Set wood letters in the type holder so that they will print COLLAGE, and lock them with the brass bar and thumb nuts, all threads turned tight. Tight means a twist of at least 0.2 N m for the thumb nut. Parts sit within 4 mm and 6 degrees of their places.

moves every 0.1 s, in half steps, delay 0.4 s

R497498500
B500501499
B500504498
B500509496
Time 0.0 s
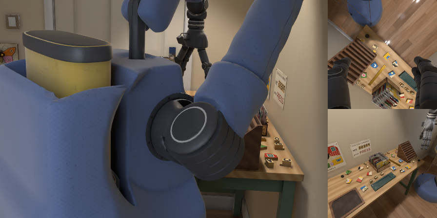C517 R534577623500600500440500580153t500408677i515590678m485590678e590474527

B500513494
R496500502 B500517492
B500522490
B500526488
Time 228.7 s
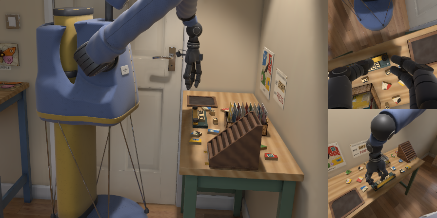C517 R542610743500600501542499591041t500467676i515531678m485531678e525489640

hold
hold
hold
hold
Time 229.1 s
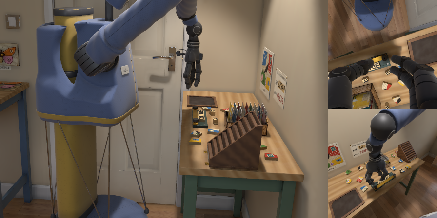C517 R542610743499600501542500591042t500467676i515531678m485531678e525488640

hold
hold
hold
hold
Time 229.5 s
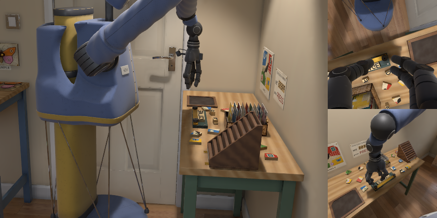C517 R542610743499600501542500591042t500467676i515531678m485531678e525488640

hold
hold
hold
hold
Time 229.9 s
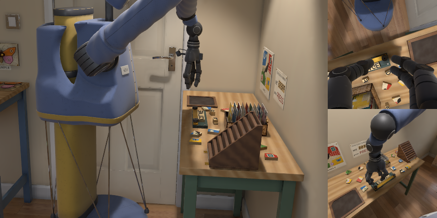C517 R542610743499600501542500591042t500467676i515531678m485531678e525488640

done
